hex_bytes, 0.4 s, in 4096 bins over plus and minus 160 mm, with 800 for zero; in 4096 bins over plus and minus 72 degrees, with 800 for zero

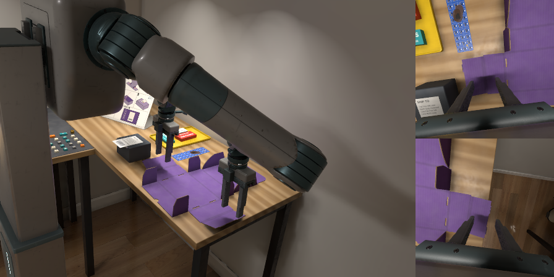R 153 697 967, 3 100 -3, 63 -4 -78, 62. L -121 696 1304, -3 100 3, 63 4 -77, 62. Base. Camera 766, 4 42 91, 100 -10 0

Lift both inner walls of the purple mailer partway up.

7FF86282981B80580383D7FE79E8287D88077FD830800800800
